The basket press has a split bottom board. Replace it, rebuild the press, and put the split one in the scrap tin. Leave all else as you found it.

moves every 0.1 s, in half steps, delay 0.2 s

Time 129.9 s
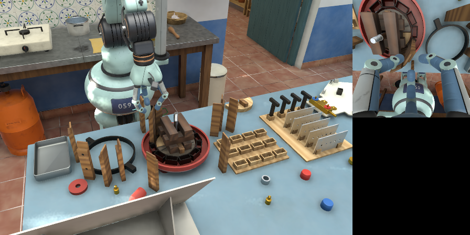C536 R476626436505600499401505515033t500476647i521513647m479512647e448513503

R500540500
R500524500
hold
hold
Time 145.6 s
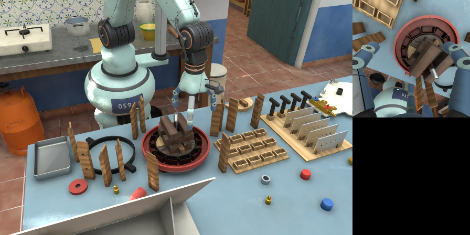C536 R511633438500600500407500464130t500427647i563536647m437536646e465521494

hold
hold
R500516500
R500534500t500508500i495497500m506497500
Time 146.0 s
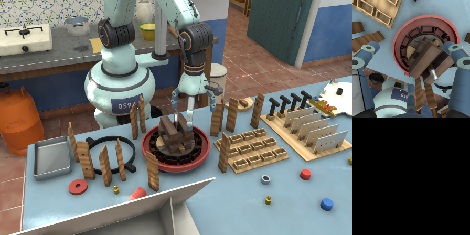C536 R511633438500600500407500464130t500427647i563536647m437536646e465522494

R500540500t500514500i490494500m511494500
R500534500i490494500m511494500
R500520500t500508500i491494500m505497500
Ri501501500m500501500
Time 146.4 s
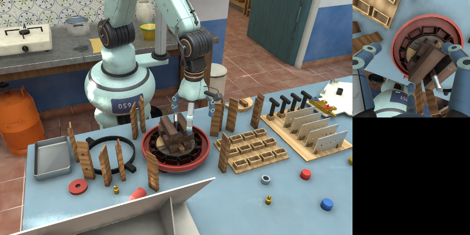C536 R511639438500600500407500464119t500433647i559534647m442534646e466524491

Rt500503500
Rt500494500i494499501m506497501
Rt500497501i488495501m512494501
Rt500502501i483491501m516491501
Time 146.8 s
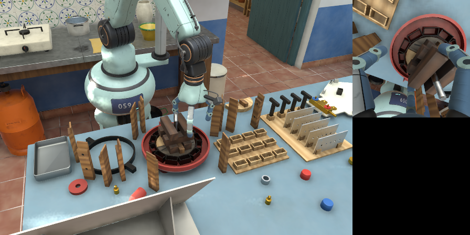C536 R511642438500600500407500464111t500441647i558532646m443532646e467524490

Rt500506501i483491501m517492501
hold
Ri484495500
R500498500
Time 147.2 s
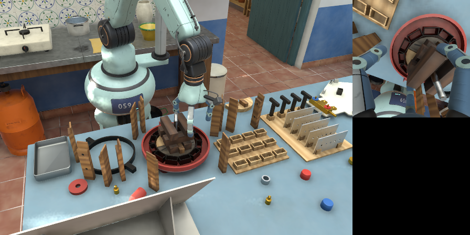C536 R511642438500600500407500464106t500441648i556528647m445528647e467524490

R502482501
R508460506500498500500
R516442523500488500500
R525434541500474500500
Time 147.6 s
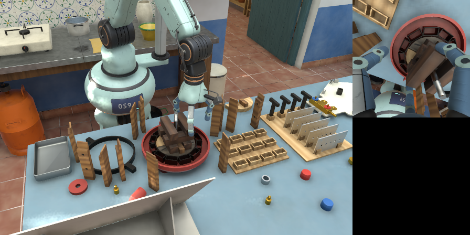C536 R511640438500600500407500464103t500443648i555526647m445526647e467524491

R542444574500454500500
R557460601500438500500
R563466616500428500500
R563466618500426502500
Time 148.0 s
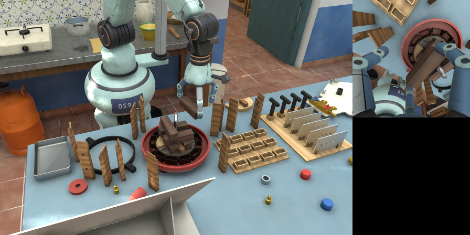C536 R517628447500600500416500446103t500443648i555526647m445526647e464519500

R563468616502426501500
R561478610502430500500
R549526586502446500500
R531580556502464500500
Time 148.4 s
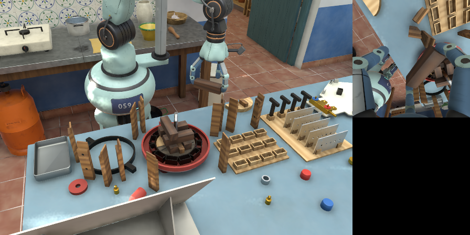C536 R530620472499600499456499410103t500443648i555526647m445526647e464515510

R515618527502482500500
R506630507
R500632500
R500622498
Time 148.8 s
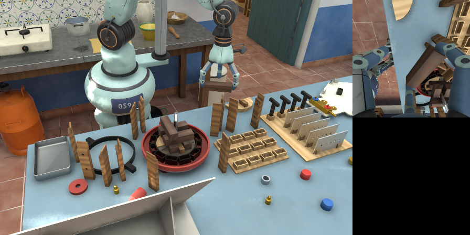C536 R537630485500600499484499401103t500443648i555526647m445526647e473518510

R500598498
R498566499
R498534500
R500512500
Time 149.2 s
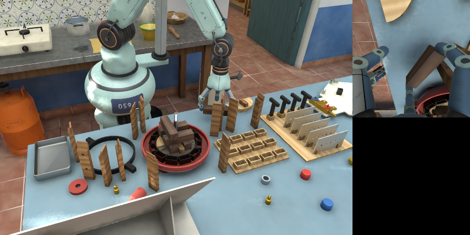C536 R538659486499600500485500401103t500443648i555526647m445526647e487528504

hold
hold
hold
hold
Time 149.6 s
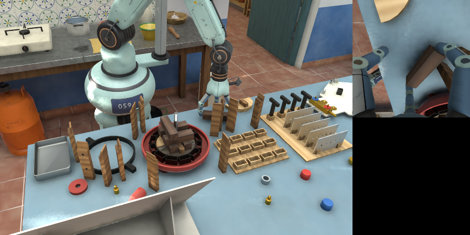C536 R538664486500600500484500401103t500443648i555526647m445526647e489531503

R500506502498500500500
R502514501494500501500
R502518501
R500516500
R498510500
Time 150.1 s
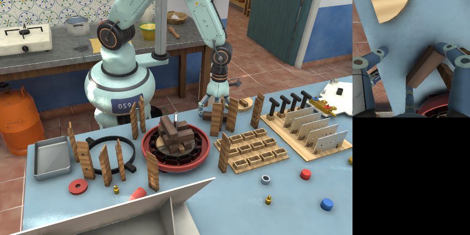C536 R538665486499600498484498401103t500443648i555526647m445526647e490532503

hold
hold
hold
hold
hold
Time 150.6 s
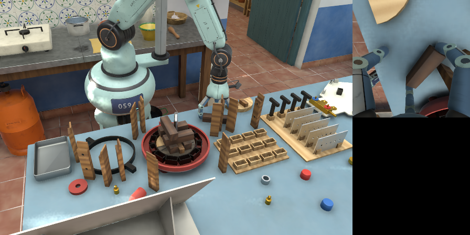C536 R538668486499600497484497401103t500443648i555526647m445526647e492533502

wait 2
Rt500499500i486496501m514496501
Rt500494500i493500501m507500501
Rt500488499i503506501m497506501
Rt500486499i508508500m492508500
Ri508509499m492509499
Rt500495499i505507499m495507499
Ri501504499m499503499
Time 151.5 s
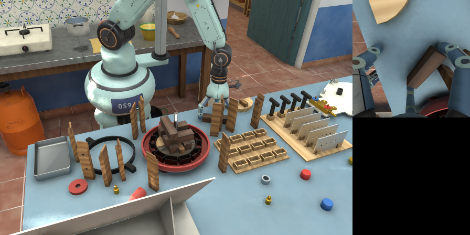C536 R538668486499600497484497401120t500431647i560531647m440532647e492533502

hold
hold
hold
R500490500
R500466500
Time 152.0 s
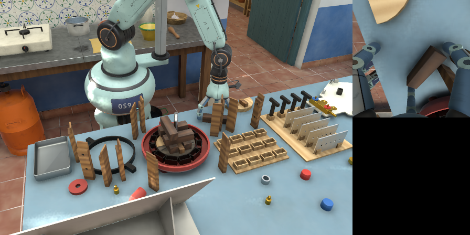C536 R538668486499600497484497401128t500428647i563536646m438536646e492533502

R500438500t500499500i501500500m499501500
R500408500
R500388500t500499500
R500374500
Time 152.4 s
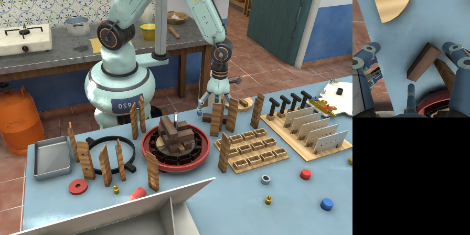C536 R538663486499600497484497401128t500428646i563536646m438536646e487529504

R494380493500506500500
R481392476502516500500
R465420451502528500500
R443470422502544501500
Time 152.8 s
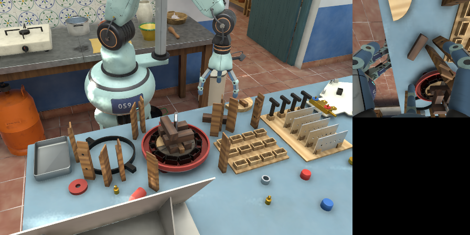C536 R537635485500600497483497402130t500427646i563536646m437537646e473518510

R431508402502554501500
R426522395502558500500
R424522398500558500500
R421522394500560500500
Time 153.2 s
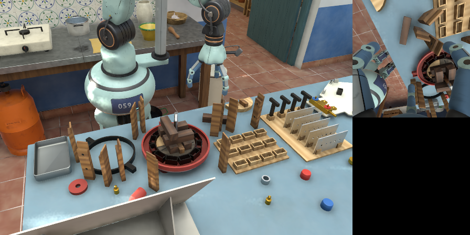C536 R528625473500600498459498409130t500427646i564536646m437537646e464515509

R426520397500558500500
R432520404500554502500
R440518418499546502500
R456514441498534500500
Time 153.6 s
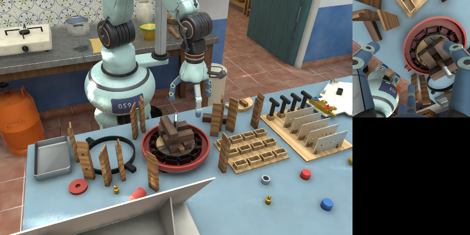C536 R512630450501600500424501435130t500427646i564536646m437537646e461517500

R474508463498522500500
R488506485
R497502495
hold
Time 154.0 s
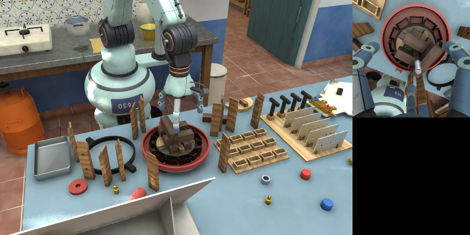C536 R500633434500600500407501463130t500427646i564536646m437537646e460520493

hold
R500518500
R500534500t500507500i494497500m506496500
R500538500t500513500i489494500m511493500
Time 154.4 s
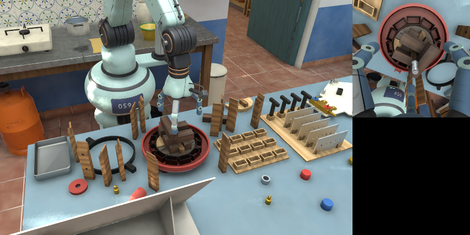C536 R499634433500600500407500464130t500427646i564536646m437537646e460520493

R500534500i489494500m511493500
R500520500t500508500i491495500m505497500
R500508500t500504500i500501500m500501500
Rt500503500m500501501
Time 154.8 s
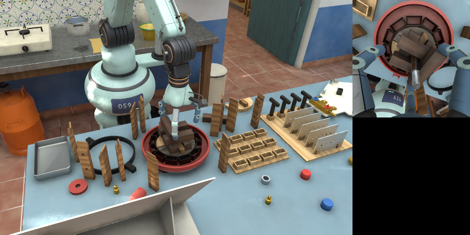C536 R499641433500600500407500464112t500438646i556532646m444532646e462523490

Rt500494500i494498501m507498501
Rt500497501i488494501m512494501
Rt500502501i483491501m517491501
Rt500506501i482491501m517491501
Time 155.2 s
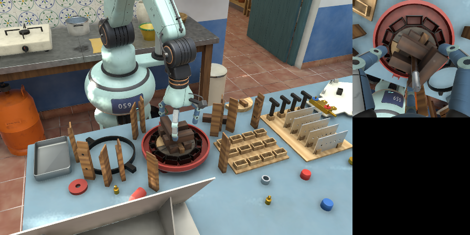C536 R499642434500600500407500464111t500439647i556532646m444532646e462523490

hold
hold
R500496502i483495500m517495500
R498482500
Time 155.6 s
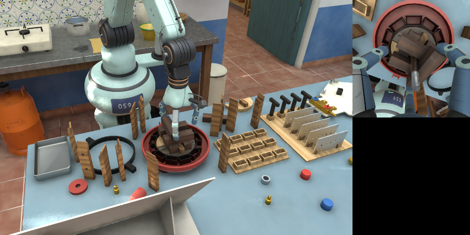C536 R499642433500600500407500464104t500443648i555527647m444527647e462523490

R494462500500498500500
R488438501500488500500
R475424508500474500500
R443432527500462500500
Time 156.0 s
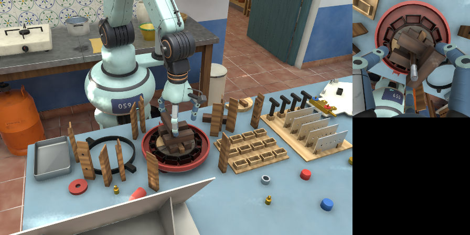C536 R498636433500600500407500462103t500443648i555526646m445526647e461521492

R414450549500454502500
R407468573500452502500
R421482593500454502500
R448486612502454501500
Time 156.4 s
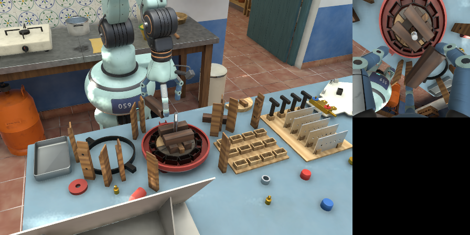C536 R487623439500600499420500440103t500443648i555526646m445526646e451513504

R478484623502456501500
R510484626500454502500
R539488618500454502500
R572496601502452501500
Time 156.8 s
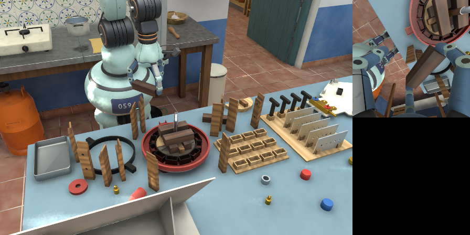C536 R476619466500600499449499414103t500443648i555526646m445526646e439507525

R591514580504452501500
R579556552504450499500
R556598531504448499500
R529622517502452500500
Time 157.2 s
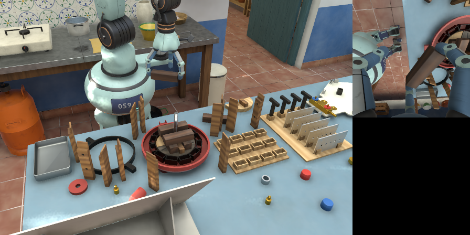C536 R489619484499600499478499402103t500443648i555526646m445526646e433507530

R510628506501458498500
R500626502501460498500
R500614500500464498500
R500588502500472498500
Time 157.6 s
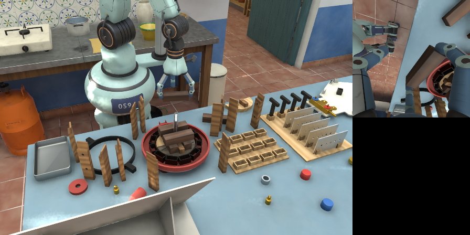C536 R496643489499600500514500401103t500443648i555526646m445526646e452510515

R500560502500480498500
R500532502
hold
hold
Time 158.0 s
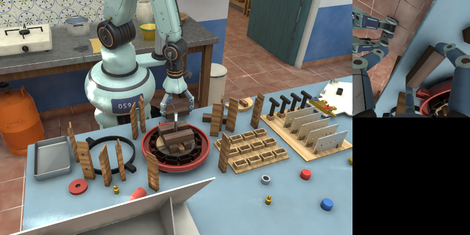C536 R496663489500600501536501407103t500443648i555526646m445526646e468519503

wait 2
R500502500
R500508498498500499500
R500514500
R500518500498498499500
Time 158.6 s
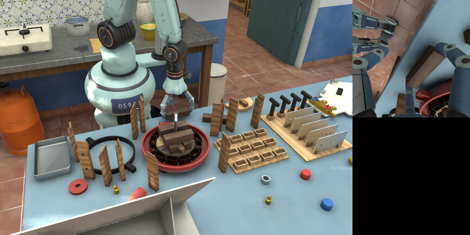C536 R496664489500600500536500407103t500443648i555526646m445526646e469519502

R500516500498498499500
R500508502
R500502502
R500502500
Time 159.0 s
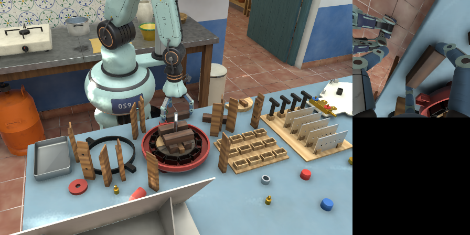C536 R496667489501600498537498407103t500443648i555526646m445526646e472521500

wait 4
Ri484495500m516495500
Rt500497500i489498501m511498501
Rt500490499i499503501m501503501
Rt500486499i507508500m493508500
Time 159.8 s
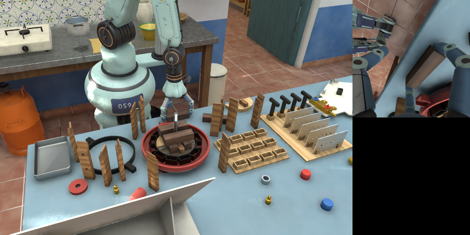C536 R496668489501600498537498407103t500443648i555525646m444525646e472521501

Rt500488499i508509500m492509500
Ri508509499m492509499
Ri503505500m497505500
Ri500502500m500503500
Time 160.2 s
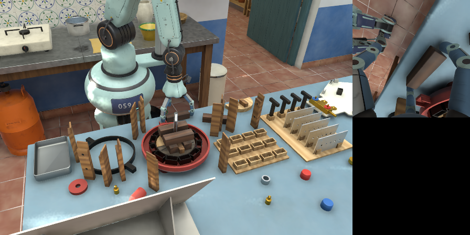C536 R496668489501600498537498407124t500430647i562533647m438533647e472522500

Rm502501500
hold
R500498500
R500478500
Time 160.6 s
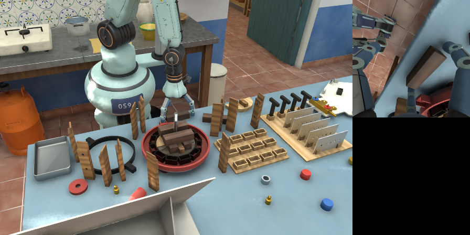C536 R496668489501600498537498407129t500428647i563536647m437536647e473522500

R500454498t500499500i500501500m499500500
R499430490
R500414477
R501418446
